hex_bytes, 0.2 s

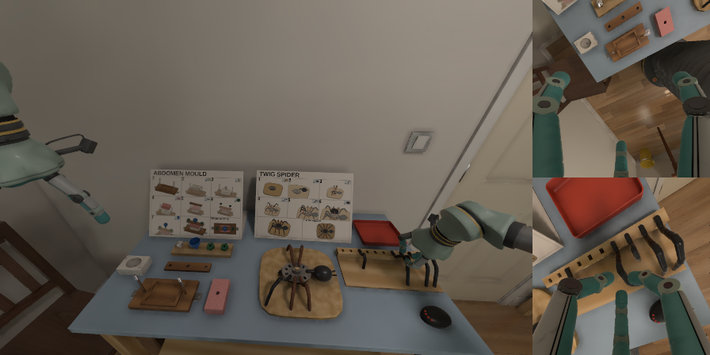R 476 519 384, 2 95 31, 46 27 -85, 23, tips 0 -20 147, 17 9 147, -17 10 147. L -395 234 257, 0 100 0, 100 0 -1, 142, tips 0 82 147, 71 -41 147, -71 -41 147. Base. Camera 630, 0 50 87, 100 0 0

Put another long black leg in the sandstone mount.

7E7829899800800800D73800800800800800800800800800800800800800800800000800800800800800800800800800800800800
